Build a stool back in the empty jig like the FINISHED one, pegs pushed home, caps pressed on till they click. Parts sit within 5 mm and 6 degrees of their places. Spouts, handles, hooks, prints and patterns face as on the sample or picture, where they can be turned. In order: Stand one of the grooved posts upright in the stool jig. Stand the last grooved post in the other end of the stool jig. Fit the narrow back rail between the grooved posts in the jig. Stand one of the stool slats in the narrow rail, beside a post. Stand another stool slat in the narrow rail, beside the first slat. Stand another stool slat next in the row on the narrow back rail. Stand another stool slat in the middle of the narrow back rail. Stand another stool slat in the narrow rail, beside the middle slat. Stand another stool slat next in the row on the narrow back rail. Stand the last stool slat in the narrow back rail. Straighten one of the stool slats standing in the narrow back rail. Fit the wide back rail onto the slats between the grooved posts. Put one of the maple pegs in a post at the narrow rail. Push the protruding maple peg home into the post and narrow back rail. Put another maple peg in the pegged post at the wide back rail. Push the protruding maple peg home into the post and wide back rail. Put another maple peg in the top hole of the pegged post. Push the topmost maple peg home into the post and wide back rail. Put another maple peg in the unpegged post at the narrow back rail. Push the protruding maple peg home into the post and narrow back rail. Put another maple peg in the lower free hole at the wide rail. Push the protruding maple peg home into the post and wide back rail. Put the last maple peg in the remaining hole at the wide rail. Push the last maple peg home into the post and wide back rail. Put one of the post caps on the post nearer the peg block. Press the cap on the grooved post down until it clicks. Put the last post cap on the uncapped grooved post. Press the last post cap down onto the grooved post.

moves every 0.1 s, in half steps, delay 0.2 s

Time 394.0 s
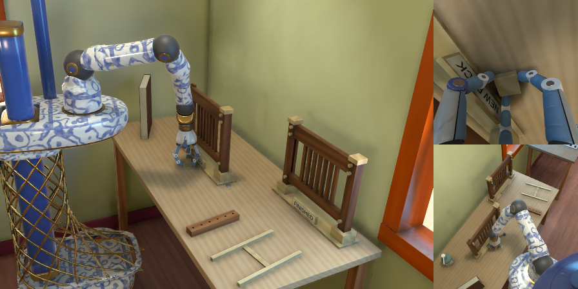C526 R482731675506600499415505553046t500469647i527516647m474515647e463600635

Rt500510497i488493496m513493495
Rt500510497
Rm511494496
Rm511493496
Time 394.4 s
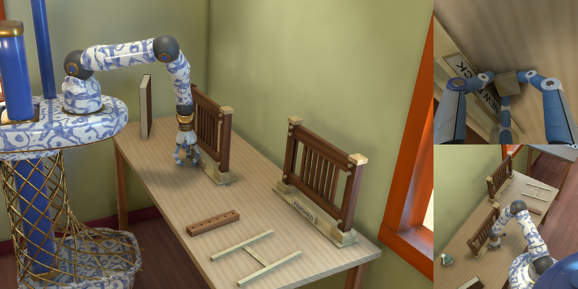C526 R482731675506600499415505553044t500469646i526515646m475515646e463600635

Ri489493496
R500492500
R500478500
R497458501
R491436504500498500500
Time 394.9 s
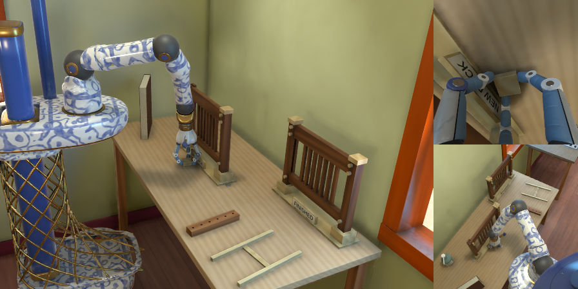C526 R482730675506600499415505553044t500469646i526515646m475515646e463599635

R481418511e473438491
R477406515499496502500e466432488
R478402518499496502500e462430488
R479400521499496502500
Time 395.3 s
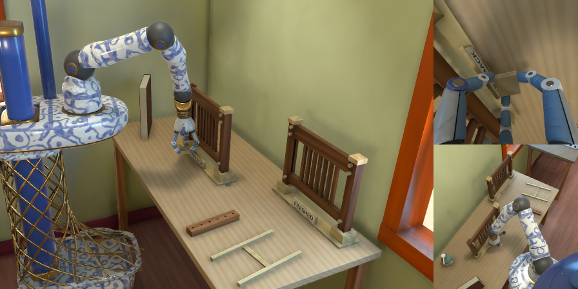C526 R480715677506600499415506552044t500469646i526515646m475515646e459588633

R479398525501494503500
R483400530500494504500
R489402535500494504500
R496402540501494503500e467464495
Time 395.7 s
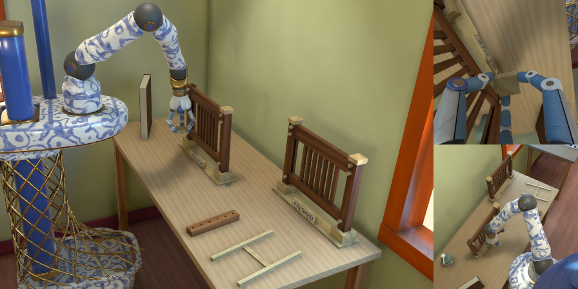C526 R475693682506600499412505548044t500469646i526515646m475515646e449573632

R496406543501492503500e473472496
R498414544500492504500
R503422544500494504500
R506432541501494503500
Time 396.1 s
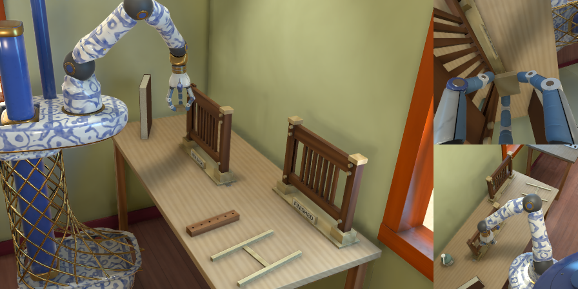C526 R474672691504600500410504543044t500469646i526515646m475515646e441564631

R508444538
R508456533501496503500i490492496
R509462531501496503500
R510468529502496501500
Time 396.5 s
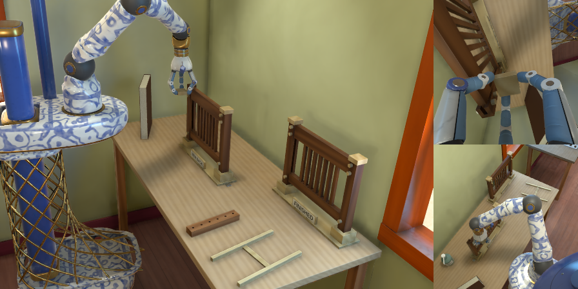C526 R475658699503600500408502540044t500469646i526515646m475515646e439560634

R512472530500496500500
R515476532499496502500
R519482534499496502500
R522488533500496500500
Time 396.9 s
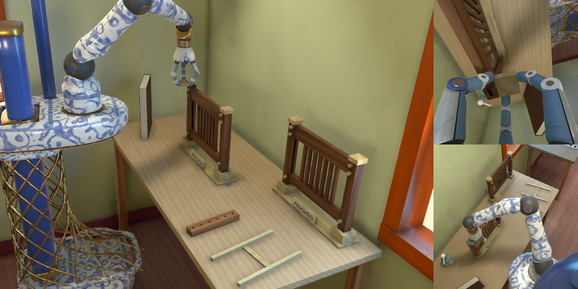C526 R477651706501600500407501537044t500469646i526514646m475515646e440561637

R524494537502496501500
R528500538502496501500
R522508531500496500500i489493496m510492496
R513516520
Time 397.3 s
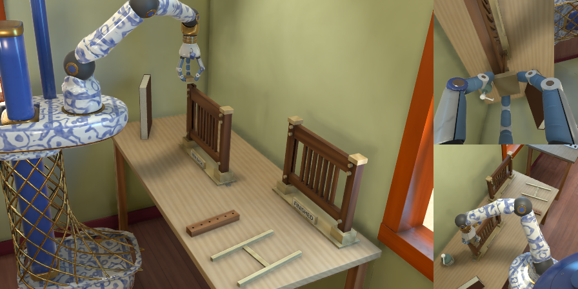C526 R482649714500600500406500534044t500469646i526514646m475515646e444564643

R504514509
hold
R500502500
hold
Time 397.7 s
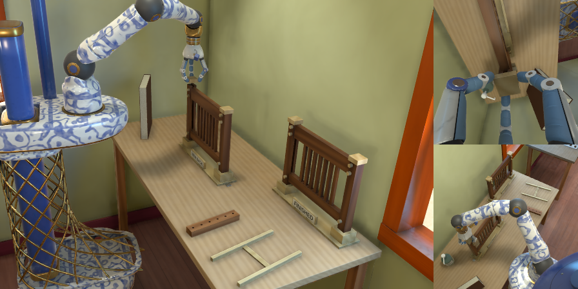C526 R485652717500600500405500533044t500469646i526515646m475514646e448568648

hold
hold
R498504499502498496500
R497510501503498495500e502502492
R497512501503498495500
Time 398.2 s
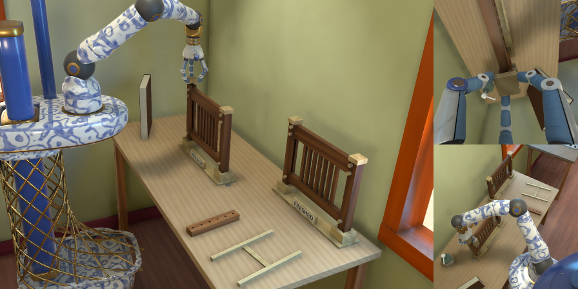C526 R485652717500600500405500533044t500469646i526515646m475514646e448568648

R499514502502498496500
R499512502
R499512502
R500512500
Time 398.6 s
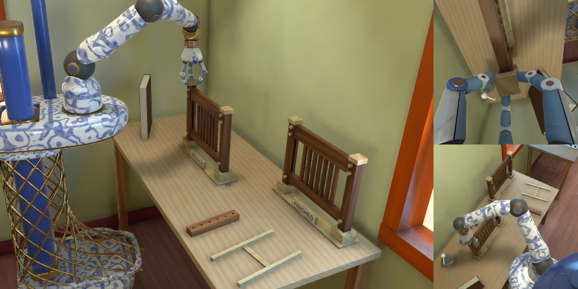C526 R484655718504600502405503531044t500469646i526515646m475514646e448568646

R500510500
Ri490492496m510493496
hold
hold
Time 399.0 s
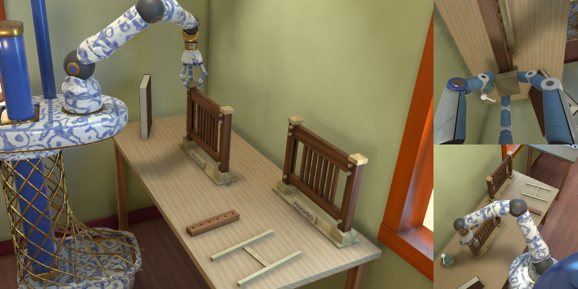C526 R484657718504600502405503531044t500469646i526515646m475514646e449569647

Rt500505498i495496498m505497498
Rt500501500i499500500m500500501
Rt500499500i501501500m499501500
Rt500498500i501501500m498501500
R498502499t500498500i502501500
Rt500498500m498501500
Rm498501500
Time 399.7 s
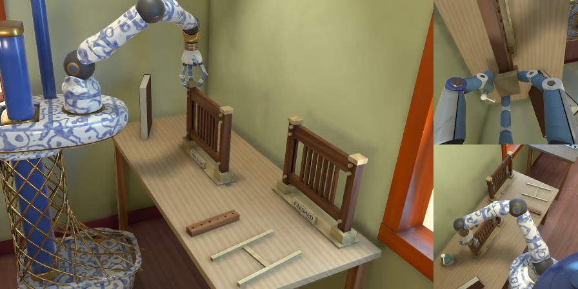C526 R484657718504600502405503531048t500466646i528516646m474515646e449569647

hold
R500494500i501500500m497502500
R500488500i501501500
R500482500
R498478499499500502500i501501500
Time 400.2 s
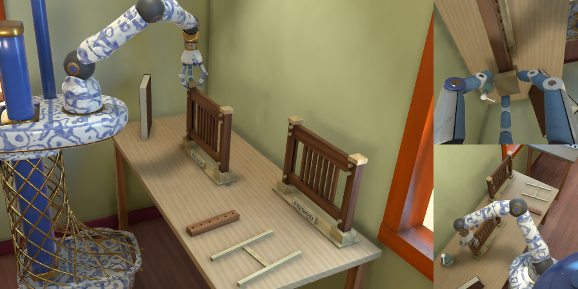C526 R484657718504600502405503531052t500465646i529516646m471516646e449569647

R496480500498500504500
R496486500497500505500
hold
R500498500
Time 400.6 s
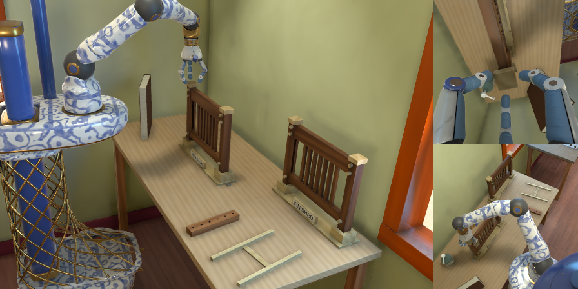C526 R483652718502600501405501531054t500465646i530517646m470517646e448568647

hold
Rt500504500i496498500m504498500
hold
Rt500504500m504498500
Rt500504500i496498500m504498500
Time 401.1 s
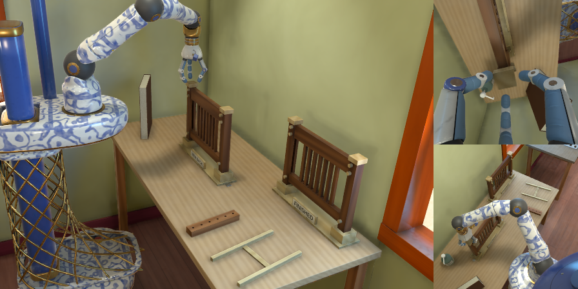C526 R483652718501600501405501531051t500467646i529517646m471517646e448568647

Rt500504500i496498500m504498500
Rt500504500i496498500m504498500
Rt500504500i496498500m504498500
Rt500504500i496498500m504498500
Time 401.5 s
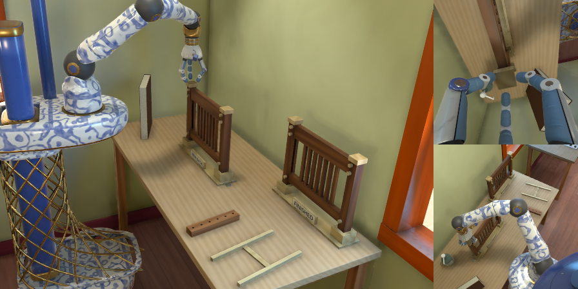C526 R483652718501600501405501531041t500472646i525514646m476514646e448568647

Rt500504500i496498500m504498500
Rt500504500i496498500m504498500
Rt500504500i496498500m504497500
Rt500504500i496498500m504497500
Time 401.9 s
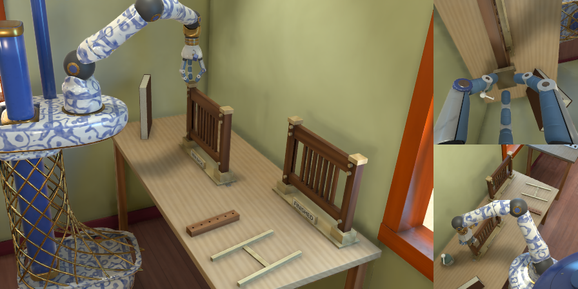C526 R483652718501600501405501531031t500476646i520512646m480512646e448568647

Rt500504500i496497500m504497500
Rt500504500i496497500m504498500
Rt500504500i496497500m504498500
Rt500504500i496498500m504498500
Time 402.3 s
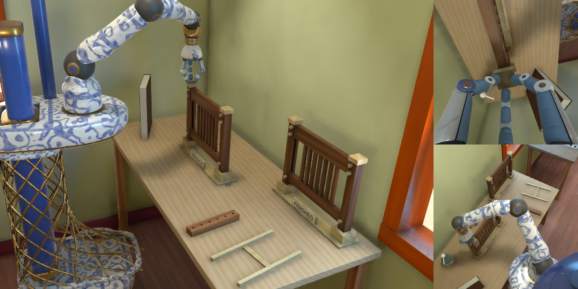C526 R483652718501600501405501531022t500481646i516510646m484509646e448568647

Rt500504500i496498500m504498500
Rt500504500i496498500m504497500
Rt500504500i496497500m504497500
Rt500504500i496497500m504497500
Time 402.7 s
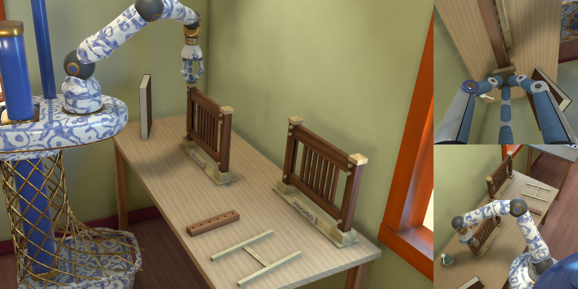C526 R483652718501600501405501531011t500486646i512507647m489507647e448568647

Rt500504500i496497500m505498500
Rt500504500i495498500m505498500
Rt500504500i496498500m504498500
Rt500505500
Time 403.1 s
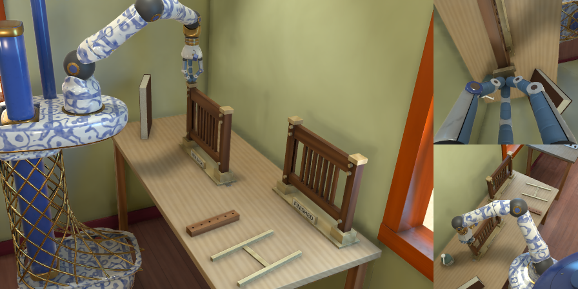C526 R483652718501600501405501531001t500491646i508504647m493504647e448568647

Rt500504498i493496496m507496496
Rt500505498m508496496
Rt500505497i492496496
Rm507496496
hold
R500502500
R500506500i493496496
R500510500
R500510500
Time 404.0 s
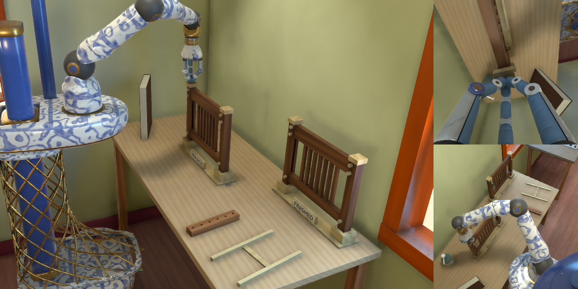C526 R483652718501600501405501531000t500492647i506504648m494503648e448568647

R500514500
R500518500t500505498
R500522500t500511495i486493492m514493492
R500526500t500524485i470484476m530484476
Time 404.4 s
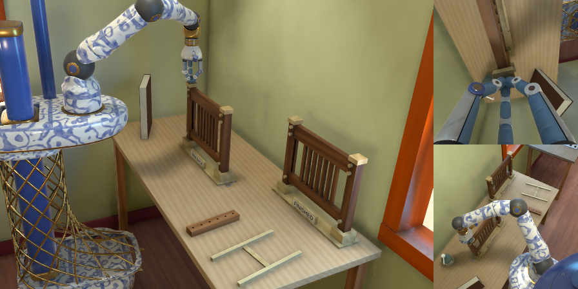C526 R483653718501600501405501531000t500492647i506503647m494503647e448568647

R503530499499500502500t500535472i460478456m540478456
R503534499t500535471i459477453m541477453
R501534498i460477454
Ri460477455m540477455
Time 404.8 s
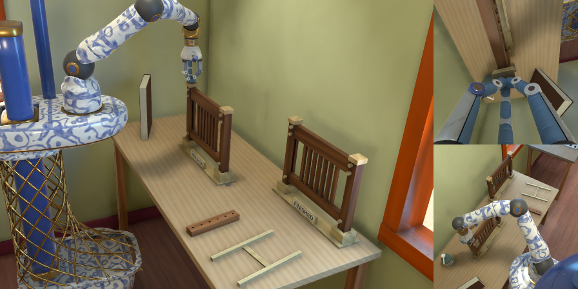C526 R483653718501600501405501531000t500494646i505502646m495502646e449568647

hold
hold
R502524501t500530478i464480464m536479464
R502514501t500525483i469482472m531482472
R501502498t500520488i474486480m526485480
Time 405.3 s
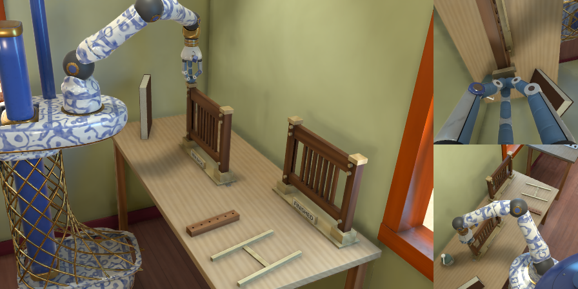C526 R483653718501600501405501531000t500494646i505502646m495502646e449568647

R501494498t500518489i476487482m524487482
R500494500t500507494i487493490m513493490
Rt500487499i509505498m492505498
R500498500t500473500i524514500m476514500
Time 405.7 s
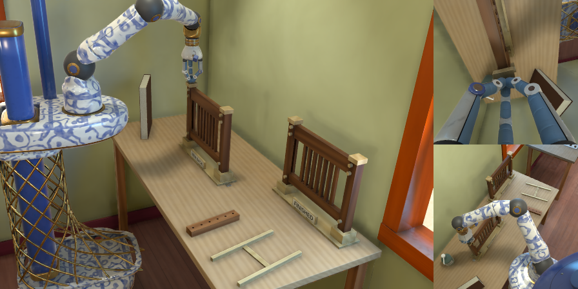C526 R483652718500600501405500531000t500494646i505503647m495503647e448568647

Rt500473501i525515501m475515501
hold
hold
hold
